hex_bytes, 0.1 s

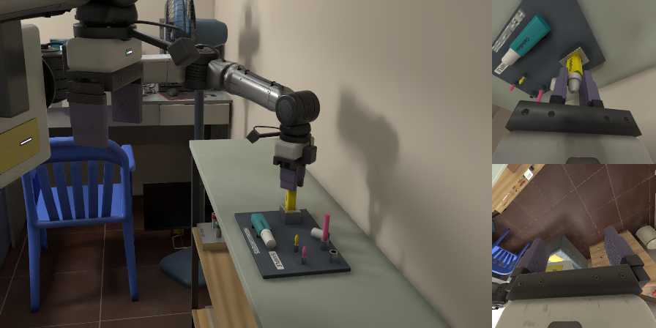R -157 181 621, 0 100 0, -18 0 -98, 94. L 122 452 1127, 0 100 0, 55 0 84, 22. Base. Camera 1377, 1 34 94, 100 -4 0

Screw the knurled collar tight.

8008008008008008000008008008008008008009AA800800800
